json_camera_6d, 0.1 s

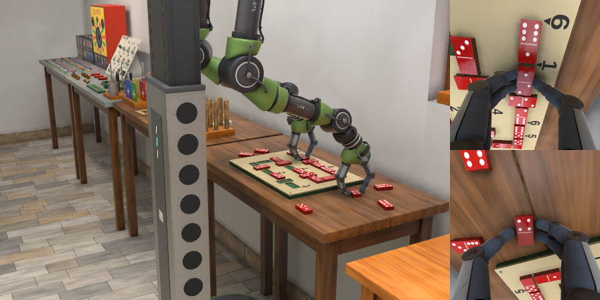R 400 121 1777, 2 96 29, -98 8 -19, 36, tips 0 -27 145, 12 26 147, -12 26 147. L 281 18 2076, 2 96 29, 89 -15 43, 23, tips 0 20 145, 12 -19 147, -12 -20 146. Base. Camera 1452, -2 -96 -29
{"right": {"position": [0.400, 0.121, 1.777], "rotation": [0.201, 0.277, -0.940, -0.979, 0.079, -0.186], "gripper": 0.036, "thumb": [0.000, -0.027, 0.145], "index": [0.012, 0.026, 0.147], "middle": [-0.012, 0.026, 0.147]}, "left": {"position": [0.281, 0.018, 2.076], "rotation": [-0.457, -0.245, 0.855, 0.889, -0.148, 0.432], "gripper": 0.023, "thumb": [0.000, 0.020, 0.145], "index": [0.012, -0.019, 0.147], "middle": [-0.012, -0.020, 0.146]}, "base": [0.000, 0.000, 0.000]}

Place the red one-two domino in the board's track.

{"right": {"position": [0.400, 0.122, 1.777], "rotation": [0.201, 0.278, -0.939, -0.979, 0.079, -0.186], "gripper": 0.035, "thumb": [0.000, -0.025, 0.145], "index": [0.012, 0.024, 0.146], "middle": [-0.012, 0.024, 0.147]}, "left": {"position": [0.281, 0.019, 2.076], "rotation": [-0.457, -0.245, 0.855, 0.889, -0.149, 0.432], "gripper": 0.008, "thumb": [0.000, 0.013, 0.143], "index": [0.012, -0.013, 0.145], "middle": [-0.012, -0.014, 0.145]}, "base": [0.000, 0.000, 0.000]}
